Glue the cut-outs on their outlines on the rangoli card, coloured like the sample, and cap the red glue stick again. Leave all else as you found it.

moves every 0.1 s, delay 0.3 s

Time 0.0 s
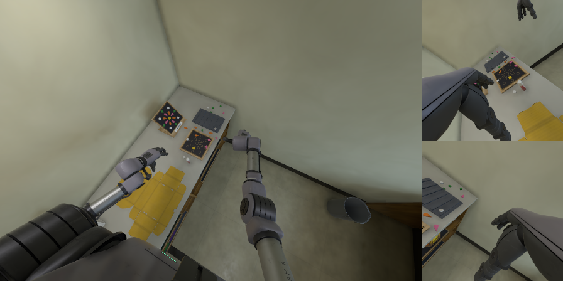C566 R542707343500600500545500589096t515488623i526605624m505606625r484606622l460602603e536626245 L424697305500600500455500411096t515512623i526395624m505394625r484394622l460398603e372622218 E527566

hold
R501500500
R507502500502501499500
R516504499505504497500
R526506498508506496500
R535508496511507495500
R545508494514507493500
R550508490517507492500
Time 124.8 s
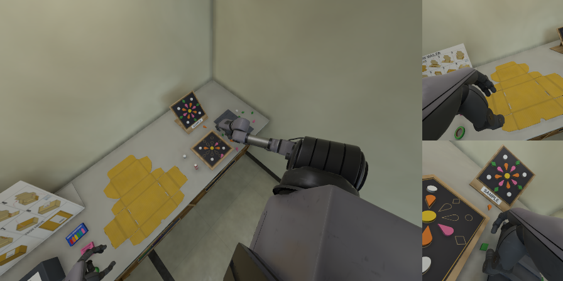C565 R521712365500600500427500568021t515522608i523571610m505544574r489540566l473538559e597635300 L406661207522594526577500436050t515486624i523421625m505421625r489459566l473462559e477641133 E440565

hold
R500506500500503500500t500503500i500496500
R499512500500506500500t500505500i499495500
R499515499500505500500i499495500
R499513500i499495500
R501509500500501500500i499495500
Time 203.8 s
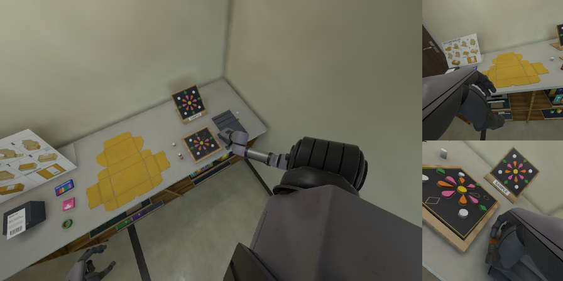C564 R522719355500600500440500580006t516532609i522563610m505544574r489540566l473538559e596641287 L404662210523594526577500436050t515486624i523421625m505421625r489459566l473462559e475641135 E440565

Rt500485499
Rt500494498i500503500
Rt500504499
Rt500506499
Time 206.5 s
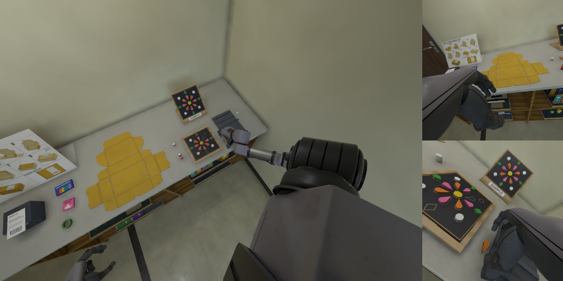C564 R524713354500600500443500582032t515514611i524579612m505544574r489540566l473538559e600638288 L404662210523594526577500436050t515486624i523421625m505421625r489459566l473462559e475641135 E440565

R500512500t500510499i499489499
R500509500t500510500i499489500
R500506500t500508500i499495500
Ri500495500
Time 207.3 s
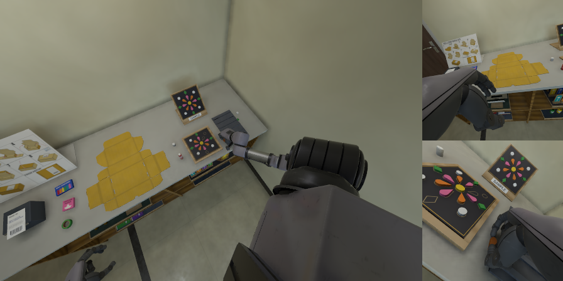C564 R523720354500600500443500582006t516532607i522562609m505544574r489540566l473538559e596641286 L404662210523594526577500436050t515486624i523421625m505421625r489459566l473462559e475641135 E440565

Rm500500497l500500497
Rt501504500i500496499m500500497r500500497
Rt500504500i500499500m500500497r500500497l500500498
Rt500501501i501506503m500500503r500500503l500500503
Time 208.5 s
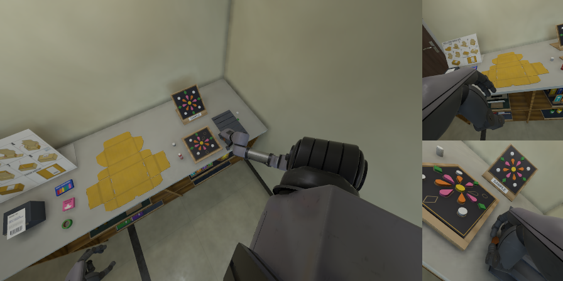C564 R523719354500600500443500582009t515530608i523565610m505544574r489540566l473538559e596641286 L404662210523594526577500436050t515486624i523421625m505421625r489459566l473462559e475641135 E440565

Rt501500499
Ri500501500
hold
hold
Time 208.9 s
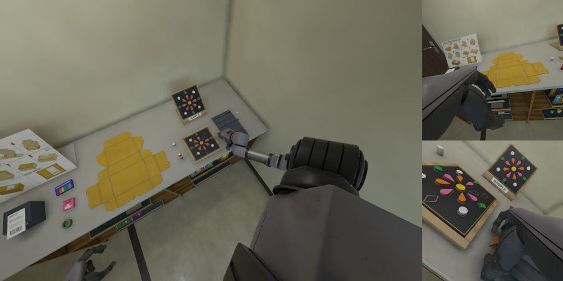C564 R524720354500600500443500582031t516514609i524575610m505544574r489540566l473538559e596641286 L404662210523594526577500436050t515486624i523421625m505421625r489459566l473462559e475641135 E440565

R500498500t500501500
R500496500
R500493500
R500491500
R500489500
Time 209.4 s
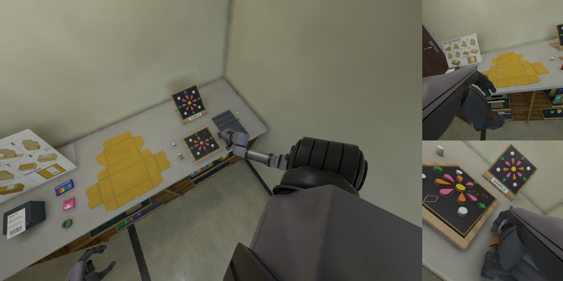C564 R524719354500600500443500582028t516517609i524576610m505544574r489540566l473538559e597641286 L404662210523594526577500436050t515486624i523421625m505421625r489459566l473462559e475641135 E440565

R500489500
R500491500
R500495500
hold
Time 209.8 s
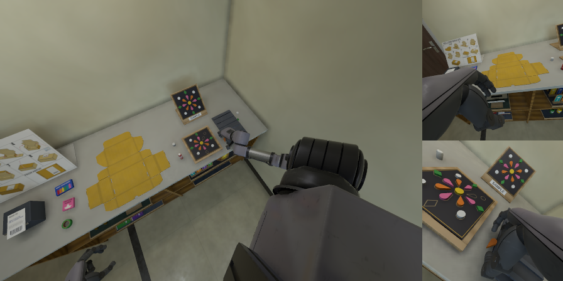C564 R523715354500600500443500582028t516517609i524576610m505544574r489540566l473538559e599639288 L404662210523594526577500436050t515486624i523421625m505421625r489459566l473462559e475641135 E440565

hold
hold
hold
R500500502503501497500t500502500i500499500
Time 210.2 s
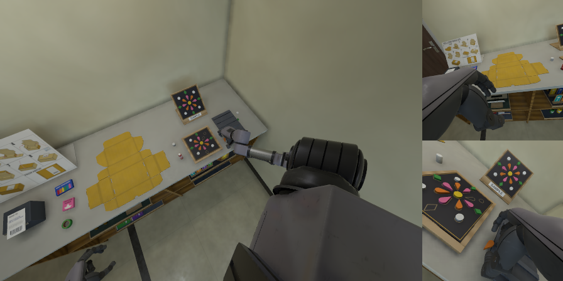C564 R523713354500600500443500582028t516517609i524576610m505544574r489540566l473538559e600638288 L404662210523594526577500436050t515486624i523421625m505421625r489459566l473462559e475641135 E440565

R500500503507502493500t500501500
R499500504511503488500
R499500506513503486500
R499501506512503488500
R499501504509502492500
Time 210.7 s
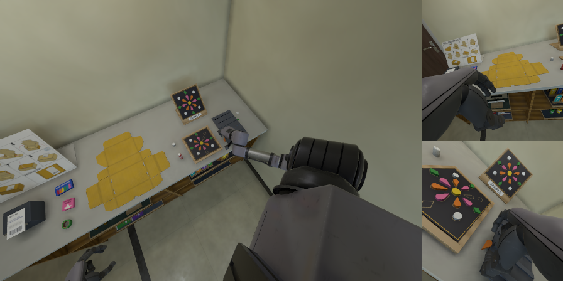C564 R524713356510599509445498583026t516518609i523575610m505544574r489540566l473538559e595642285 L405662210523594526577500436050t515486624i523421625m505421625r489459566l473462559e475641135 E440565

R500501502505501495500
hold
hold
hold
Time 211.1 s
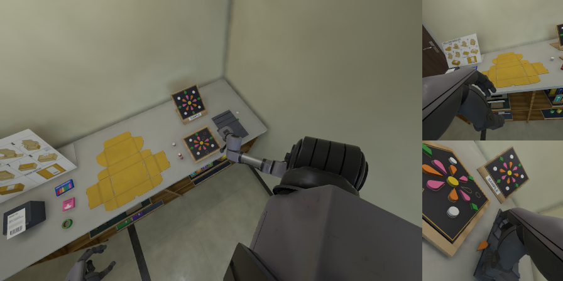C564 R524713358523595521447494585026t516518609i523575610m505544574r489540566l473538559e589646280 L404662210523594526577500436050t515486624i523421625m505421625r489459566l473462559e475641135 E440565

hold
R500504500501500499500t500504500i500496500
R501509500t500505500i500495500
R500512500i500495500
R500510500t500503500i500495500
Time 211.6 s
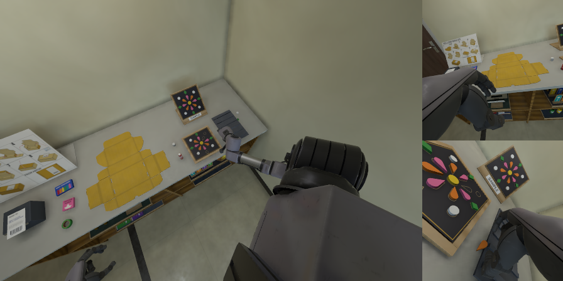C564 R524714358524595522447494585025t516519609i523574610m505544574r489540566l473538559e588646280 L405662210523594526577500436050t515486624i523421625m505421625r489459566l473462559e475641135 E440565

R500507500i500495500
R500505500t499502500i499495500
Rt499502500i499495500
Rt500503500i500495500
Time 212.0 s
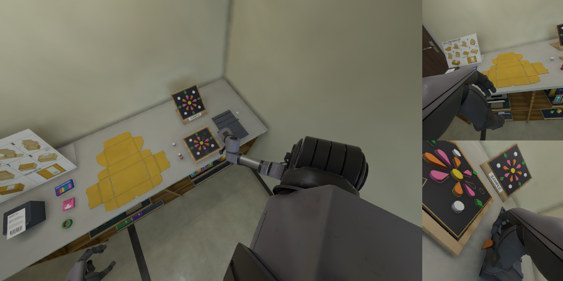C564 R524718358524594522447494584017t516524609i523567610m505544574r489540566l473538559e586647279 L404662210523594526577500436050t515486624i523421625m505421625r489459566l473462559e475641135 E440565

Rt500503500i499495500
Rt500503500i499495500
Rt500504500i500495500
Rt500504500i499495500
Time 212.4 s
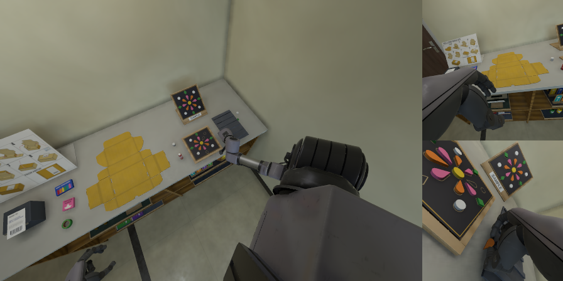C564 R524719358524594522447494585011t515527609i522561610m505544574r489540566l473538559e586647279 L404662210523594526577500436050t515486624i523421625m505421625r489459566l473462559e475641135 E440565

Rt500504500i499495500
Rt500504500i499495500
Rt501502498i500498498
Rt501504497i500496496m500500498r500500498l500500498
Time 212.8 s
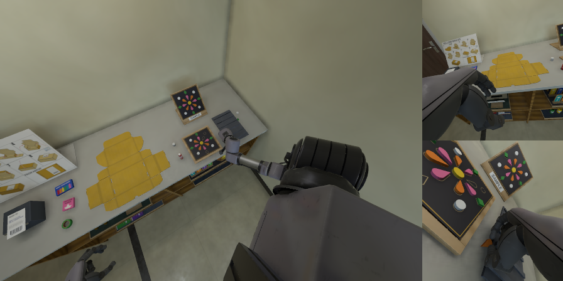C564 R524719358524594522447494585004t515530609i522555610m505544574r489540566l473538559e586647279 L404662210523594526577500436050t515486624i523421625m505421625r489459566l473462559e475641135 E440565

Rt501507496i499494495m500500497r500500497
Rm500500497l500500497
R500500499t501509497i499493497m500500497r500500497
R498500498m500500497r500500497l500500498
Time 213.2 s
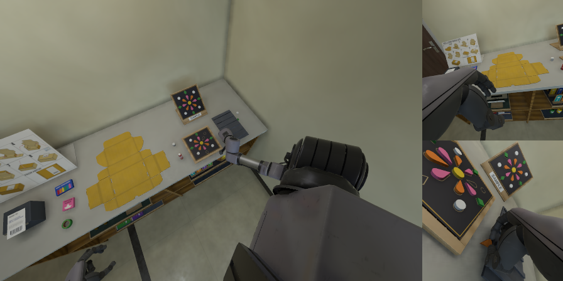C564 R524719358524594522447494585004t515530609i522555609m505544572r489540564l473538558e586647279 L404662210523594526577500436050t515486624i523421625m505421625r489459566l473462559e475641135 E440565

R496500497m500500497l500500498
R494500497i499492495m500500497r500500497l500500498
R494500497
Rm500500497r500501497l500501498
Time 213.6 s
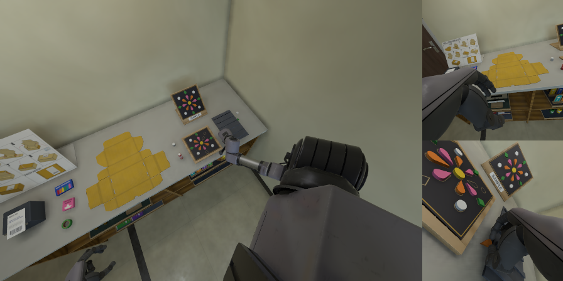C564 R524719357524594522447494585004t515531609i522555611m505544568r489540561l473538555e585647278 L404662210523594526577499436050t515486624i523421625m505421625r489459566l473462559e475641135 E440565

hold
R500500500m500500497r500501498l500501498
hold
Rt501506497i499494496m500501499r500501499
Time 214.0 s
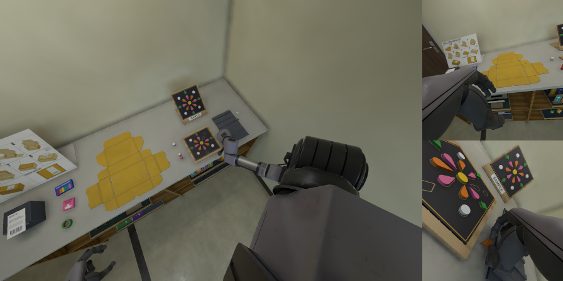C564 R522719357524594522447494585004t515531609i522555610m505544565r488541557l473539553e584648278 L405662210523594526577500436050t515486624i523421625m505421625r489459566l473462559e475641135 E440565

Rt501502499i500498499m500500501r500500501
Rt500499500i500501500l500500501
hold
Rt500499500i500502500
Rt500497500i500505500m500500503r500499502l500499502
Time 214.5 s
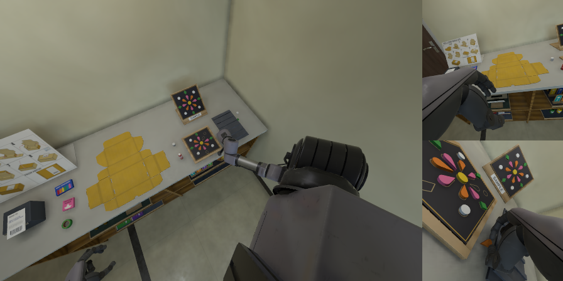C564 R522719356524594522447494585004t515531609i522555610m505544564r488541557l473539552e584648278 L404662210523594526577500436050t515486624i523421625m505421625r489459566l473462559e475641135 E440565

Rt500495500i501508500m500500506r500499505l500499504
Rt500492500i501510499m500500506r500499506l500499505
Rt500491500i501511500m500500506r500500505
Rt500492501i501509500m500500504r500500504l500500503
